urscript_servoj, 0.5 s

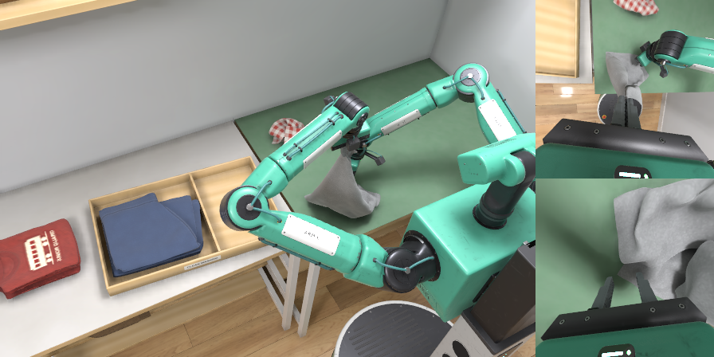R joints 109 8 -126 94 -70 55 33, 560 16 821, 0 3 -100, -65 76 2, 42. L joints 125 51 -89 122 118 -88 68, 437 163 1142, 16 -20 -97, -13 -97 18, 2. Torso joints 549. Base. Camera -319 820 2166, 57 -30 -76, -45 -89 3
servoj([1.9015, 0.1377, -2.2032, 1.6355, -1.2132, 0.9651, 0.5712]) # right
rq_move(159) # right
servoj([2.1785, 0.8851, -1.5527, 2.1330, 2.0591, -1.5274, 1.1831]) # left
rq_move(250) # left
set_torso([0.549])
set_base([0.000, 0.000, 0.0000])

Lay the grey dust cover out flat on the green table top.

servoj([1.8970, 0.1152, -2.2129, 1.6254, -1.2243, 0.9748, 0.5746]) # right
rq_move(249) # left
set_base([0.000, 0.000, -0.0001])
